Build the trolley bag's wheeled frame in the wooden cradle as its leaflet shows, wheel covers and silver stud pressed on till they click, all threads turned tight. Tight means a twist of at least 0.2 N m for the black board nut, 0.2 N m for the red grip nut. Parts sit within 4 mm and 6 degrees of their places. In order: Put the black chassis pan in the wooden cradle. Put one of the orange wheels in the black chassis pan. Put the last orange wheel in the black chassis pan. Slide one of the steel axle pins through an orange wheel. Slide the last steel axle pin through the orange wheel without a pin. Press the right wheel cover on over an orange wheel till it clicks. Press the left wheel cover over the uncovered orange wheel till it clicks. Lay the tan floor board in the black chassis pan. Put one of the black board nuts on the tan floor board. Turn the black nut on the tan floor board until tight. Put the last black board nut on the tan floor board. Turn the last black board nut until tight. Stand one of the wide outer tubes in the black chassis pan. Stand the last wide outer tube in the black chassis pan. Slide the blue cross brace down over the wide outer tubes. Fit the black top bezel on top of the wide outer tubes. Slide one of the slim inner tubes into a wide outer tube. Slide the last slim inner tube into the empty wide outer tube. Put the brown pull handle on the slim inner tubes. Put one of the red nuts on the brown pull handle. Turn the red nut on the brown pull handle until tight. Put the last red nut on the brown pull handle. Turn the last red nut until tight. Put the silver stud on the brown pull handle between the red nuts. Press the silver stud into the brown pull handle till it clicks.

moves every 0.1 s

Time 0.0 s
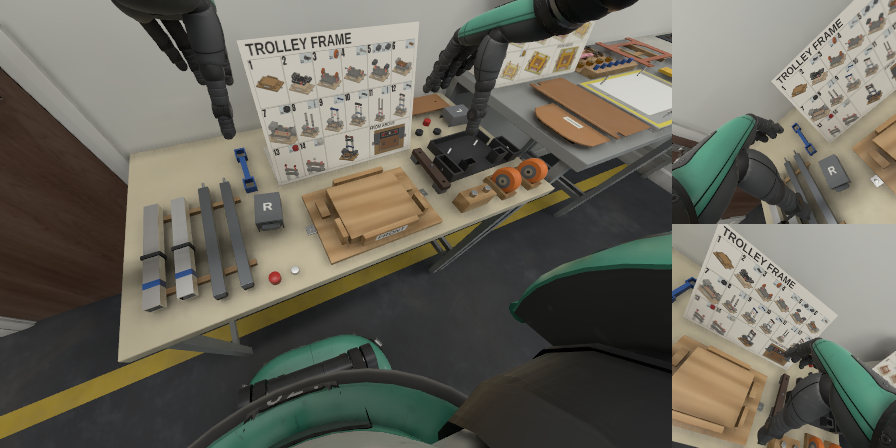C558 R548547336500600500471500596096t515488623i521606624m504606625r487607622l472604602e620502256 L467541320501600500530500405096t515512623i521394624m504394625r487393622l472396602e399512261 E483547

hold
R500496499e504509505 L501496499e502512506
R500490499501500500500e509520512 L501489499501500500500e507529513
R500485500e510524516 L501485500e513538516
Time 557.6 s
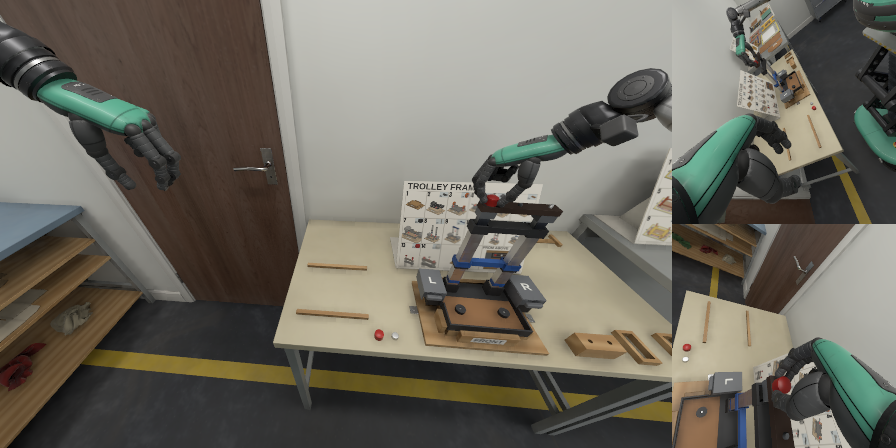C539 R583566351500600498428501570016t515533624i523563624m506565625r490540564l479539558e620536258 L424542330501600501400501491038t515480625i524427625m507426626r490460566l479461560e381544268 E505535

R498499500501559500500i499495499m500491497r500500497l501501497
R497499501501557500500r500500497
R498500501500557500500t501511497i499496499m500493498
R500499501500558500500t501505498i500498499m500497499r500501500
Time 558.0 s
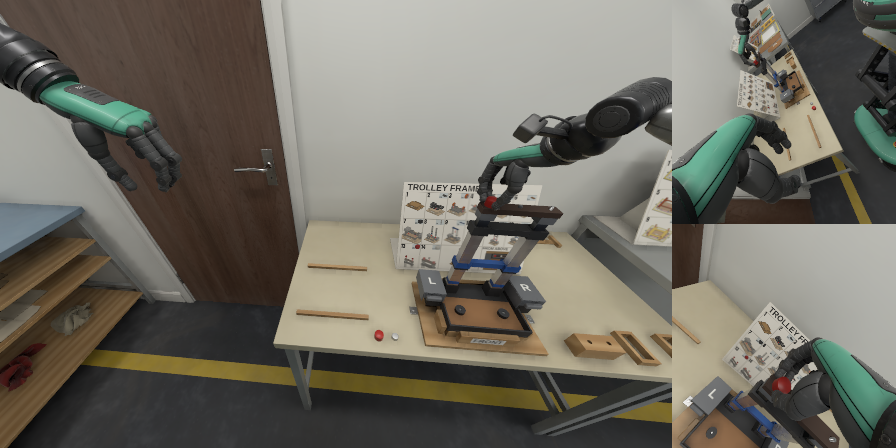C539 R583566351499600498500502600016t515533624i523562625m506565625r490540561l479540555e623534253 L425542330501600501400501491038t515480625i524427625m507426626r490460566l479461560e381544268 E505535

R500499501500559499500t500500499i500501500m499500500r500500502l500499501e485489528
R500499501500544499500t500499500m500501500
R500498500500522498500t500499500i500502500m500502500
R501499500500506499500t500499500i500503500m500502500
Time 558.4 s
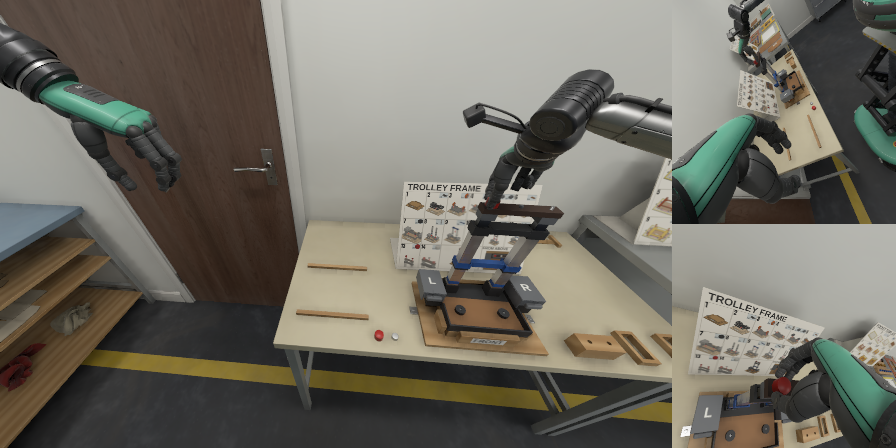C539 R583566351499600499555501583020t515530624i523564624m506567625r490540562l479539556e618531260 L425542330501600501400501491038t515480625i524427625m507426626r490460566l479461560e382544268 E505535

Rt500497500i500504500m500504500
hold
Ri500502500m500501500
Rt501497500m500499500r500500501l500500502
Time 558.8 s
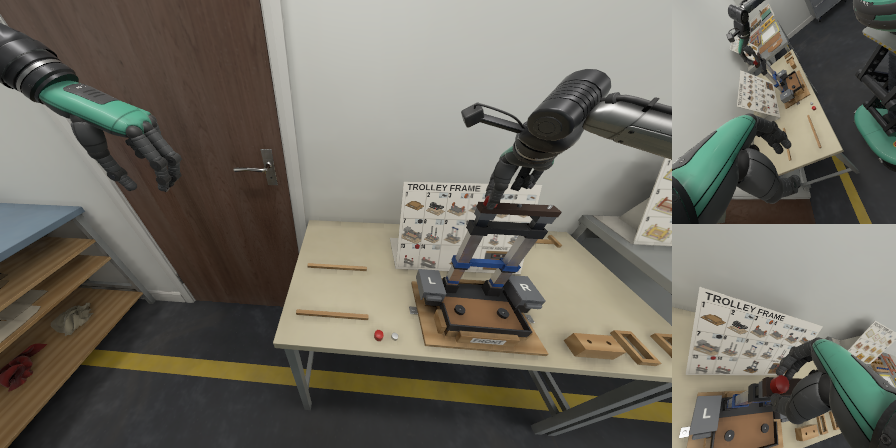C539 R583566352499600499556501583026t514528624i523568624m506571625r490540563l479539556e618531261 L424542330501600501400501491038t515480625i524427625m507426626r490460566l479461560e381544268 E505535

Rt501497501i500501501m500499500r500500502
R500500499500499500500r500500502
R500500499500482500500t500498500i500501500r500500502l500500502
R500500499499459500500
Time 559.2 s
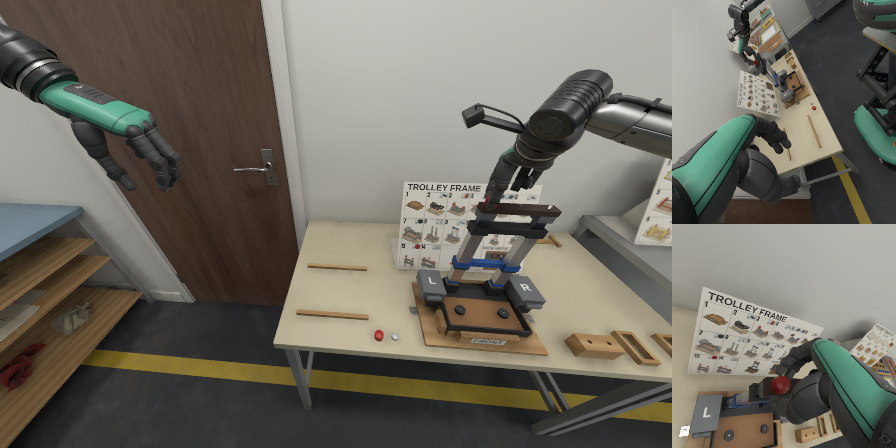C539 R583566352499600499549501587030t515525625i523569625m506570625r490540565l478539558e619531259 L425542330501600501400501491038t515480625i524427625m507426626r490460566l479461560e381544268 E505535

R501500499500445500500r500500501
R502499499501442501500
R502499500501443501500
R501499500501443501500e499503503
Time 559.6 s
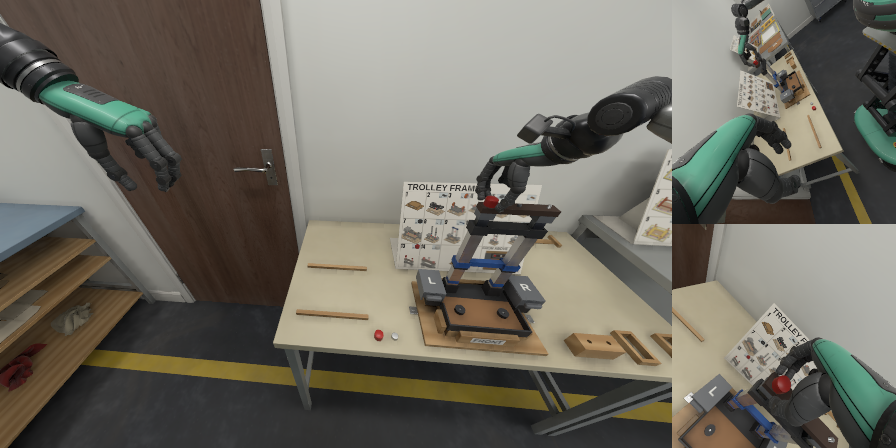C539 R583566351500600498475502597031t515524624i523569625m506570625r490540566l478539559e623535253 L424542330501600501400501491038t515480625i524427625m507426626r490460566l479461560e381544268 E505535

R500499501500442501500
R500499501500441501500i501502500
R500500501500440501500t500504500i501497500m500495500
R500500500501440501500
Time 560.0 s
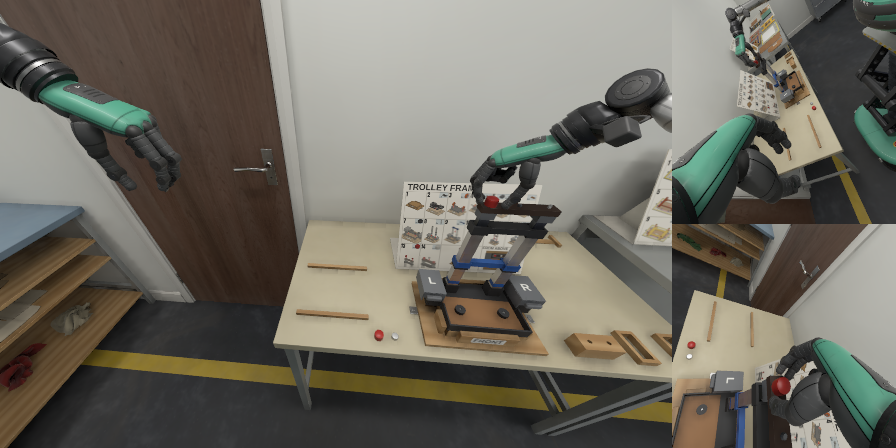C539 R584566351500600499413501549029t515525624i524570625m506568625r490540566l478539559e617536263 L424542330501600501400501491038t515480625i524427625m507426626r490460566l479461560e381544268 E505535

R499499500500468501500t500504500m500495500
R499499500500513501500t500504500i500497500e508498489
R501499499499547500500i500497501
R501499497500559500500t500499500i500499501
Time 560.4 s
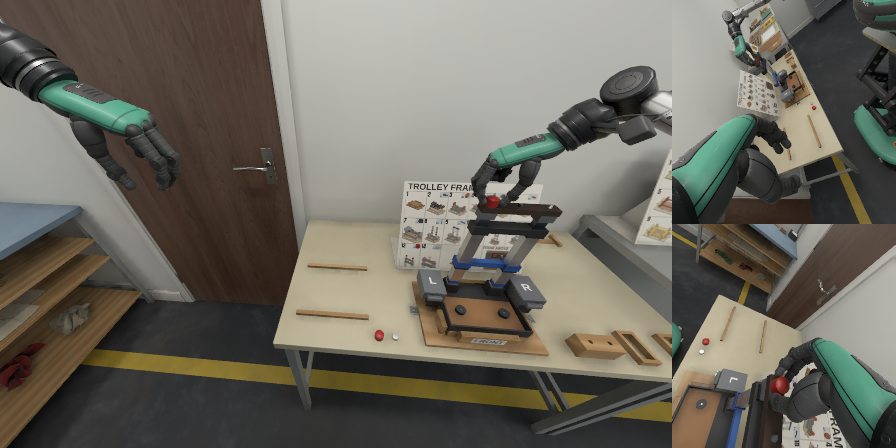C539 R584566351500600498412501548021t515529624i524565625m506564626r490540566l478539559e618535262 L424542330501600501400501491038t515480625i524427625m507426626r490460566l479461560e382544267 E505535

R499499498500560500500t501511497i499497499m500493498r500500499l501500499
R498499499501559500500t502521493i498492497m500488495r500500497l501500497
R498499501501557500500m500491496e506491486
R498499501501557500500t502516495m500491497r500500497l501500497
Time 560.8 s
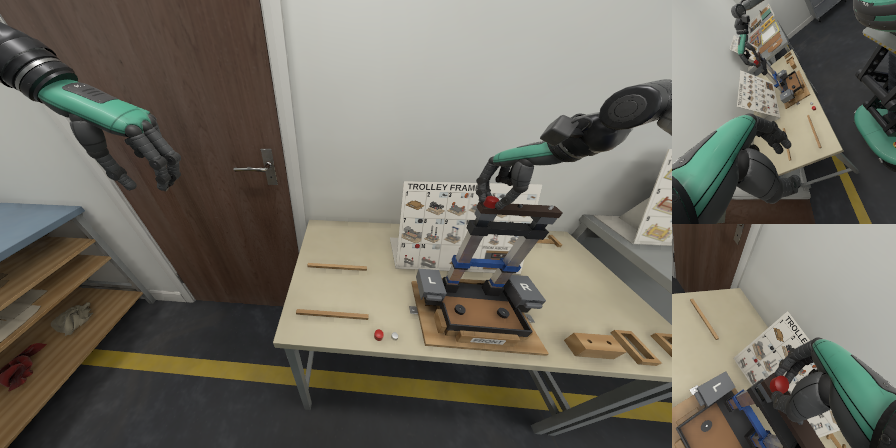C539 R583566351500600498474502597016t515532623i523564625m506562625r490540563l479539557e623534252 L425542330501600501400501491038t515480625i524427625m507426626r490460566l479461560e381544268 E505535

R499499500501558500500t501509498i500496499m500495498r500500499l500500499
R499499500501560500500t500501500i500499500m500499500r500500501l500500501
R499498501501539499500t500499500i500501500m500501500r500500502
R499499501500496499500t500499500i500502500m500502500
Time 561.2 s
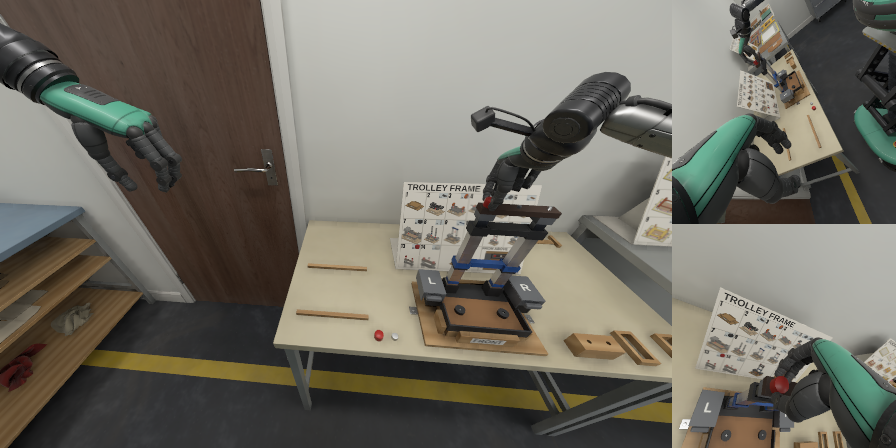C539 R583566352499600499545501589019t514530624i524564625m507563626r490540563l479539557e620532258 L425542330501600501400501491038t515480625i524427625m507426626r490460566l479461560e381544268 E505535

R501500500499460499500t501498500i500503500l500500501e511502480
R502499498500445500500t501498500i500503500m500502500
R502498499501443501500t500497500i500503500m500504500
R501498500501442501500
